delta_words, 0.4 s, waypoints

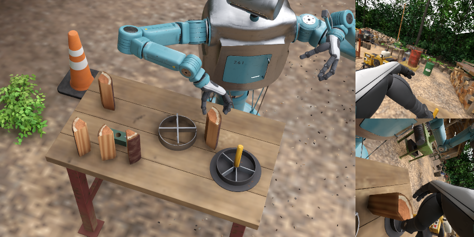R 185 1415 1156, 2 90 -44, 99 6 16, 66, tips 15 6 124, 21 87 126, 4 88 125. L 514 1183 1181, -79 49 -37, -37 11 92, 96, tips 15 12 123, 21 -106 124, 4 -106 125. Base. Camera 2391, 2 79 62, 100 -3 0

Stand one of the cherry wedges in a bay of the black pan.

R down 32 tipaway 0 close 19t500511500i500490500m500488500 L right 0 B500500500
